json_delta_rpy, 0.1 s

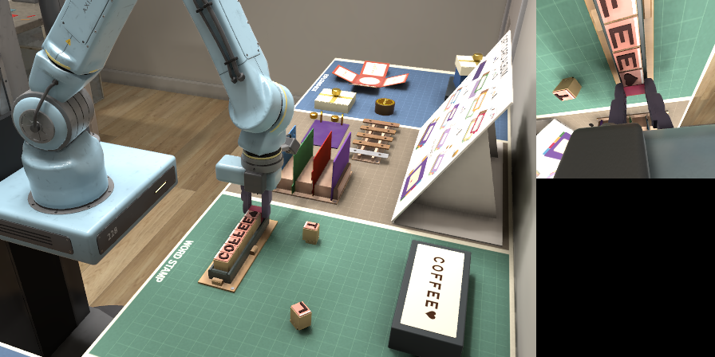R 481 -5 41, 1 1 -100, -100 -1 -1, 23. Camera 761 -715 563, -31 80 -52, 93 36 0

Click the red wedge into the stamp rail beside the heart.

{"arm": {"position": {"x": 0.0, "y": 0.0, "z": 1.1}, "grip": 0.00}}
